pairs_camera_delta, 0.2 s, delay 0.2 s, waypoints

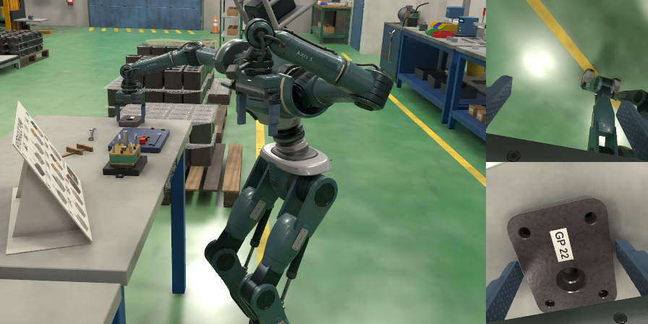R -484 -183 2311, -3 95 32, 100 5 -7, 98. L 32 -87 1250, -2 95 32, -58 -27 76, 110. Base. Camera 623, 3 -94 -33

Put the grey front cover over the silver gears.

R: position x=+0 y=+5 z=+2 rotation rx=+0.0 ry=+0.1 rz=+0.2 | L: position x=+0 y=+0 z=+0 | base forward=+0 left=+0 turn_left=+0.0
